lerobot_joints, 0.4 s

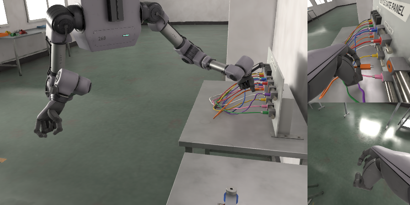R joints -23 5 136 -26 -110 138, 267 -391 217, 53 -9 -84, -64 -69 -33, 12, tips 15 28 108, 23 65 109, 5 43 74, -11 40 66, -27 38 60. L joints -3 46 84 10 -100 155, 326 695 173, 27 33 -90, 87 -48 8, 0, tips 15 -36 107, 21 -53 109, 5 -45 62, -12 -43 56, -28 -40 50. Torso joints 643. Base. Camera 1305 -612 710, -78 52 -35, 56 83 -4
{"right_j1.pos": -22.6, "right_j2.pos": 5.5, "right_j3.pos": 135.7, "right_j4.pos": -25.8, "right_j5.pos": -110.0, "right_j6.pos": 138.1, "right_grip.pos": 12, "right_thumb_x.pos": 15.2, "right_thumb_y.pos": 27.7, "right_thumb_z.pos": 107.9, "right_index_x.pos": 22.5, "right_index_y.pos": 65.1, "right_index_z.pos": 109.2, "right_middle_x.pos": 5.0, "right_middle_y.pos": 43.4, "right_middle_z.pos": 73.9, "right_ring_x.pos": -11.3, "right_ring_y.pos": 40.2, "right_ring_z.pos": 65.9, "right_little_x.pos": -27.1, "right_little_y.pos": 37.8, "right_little_z.pos": 59.5, "left_j1.pos": -2.9, "left_j2.pos": 46.0, "left_j3.pos": 83.8, "left_j4.pos": 10.5, "left_j5.pos": -99.8, "left_j6.pos": 155.2, "left_grip.pos": 0, "left_thumb_x.pos": 14.7, "left_thumb_y.pos": -36.3, "left_thumb_z.pos": 107.5, "left_index_x.pos": 21.4, "left_index_y.pos": -52.6, "left_index_z.pos": 109.4, "left_middle_x.pos": 5.0, "left_middle_y.pos": -44.9, "left_middle_z.pos": 62.4, "left_ring_x.pos": -11.8, "left_ring_y.pos": -43.0, "left_ring_z.pos": 55.9, "left_little_x.pos": -27.7, "left_little_y.pos": -39.9, "left_little_z.pos": 50.4, "t1.pos": 642.6, "forward.pos": 0.0, "left.pos": 0.0, "turn_left.pos": 0.0}

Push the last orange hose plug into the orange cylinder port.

{"right_j1.pos": -22.6, "right_j2.pos": 5.4, "right_j3.pos": 135.7, "right_j4.pos": -25.9, "right_j5.pos": -109.9, "right_j6.pos": 138.1, "right_grip.pos": 12, "right_thumb_x.pos": 15.2, "right_thumb_y.pos": 27.7, "right_thumb_z.pos": 107.9, "right_index_x.pos": 22.5, "right_index_y.pos": 65.1, "right_index_z.pos": 109.2, "right_middle_x.pos": 5.0, "right_middle_y.pos": 43.4, "right_middle_z.pos": 73.9, "right_ring_x.pos": -11.3, "right_ring_y.pos": 40.2, "right_ring_z.pos": 65.9, "right_little_x.pos": -27.1, "right_little_y.pos": 37.8, "right_little_z.pos": 59.5, "left_j1.pos": -2.0, "left_j2.pos": 45.8, "left_j3.pos": 81.6, "left_j4.pos": 9.9, "left_j5.pos": -98.4, "left_j6.pos": 154.1, "left_grip.pos": 0, "left_thumb_x.pos": 17.0, "left_thumb_y.pos": -47.0, "left_thumb_z.pos": 102.4, "left_index_x.pos": 20.4, "left_index_y.pos": -42.2, "left_index_z.pos": 102.7, "left_middle_x.pos": 5.0, "left_middle_y.pos": -44.9, "left_middle_z.pos": 62.3, "left_ring_x.pos": -11.7, "left_ring_y.pos": -43.1, "left_ring_z.pos": 55.9, "left_little_x.pos": -27.5, "left_little_y.pos": -40.0, "left_little_z.pos": 50.3, "t1.pos": 642.7, "forward.pos": -0.1, "left.pos": 0.2, "turn_left.pos": 0.0}
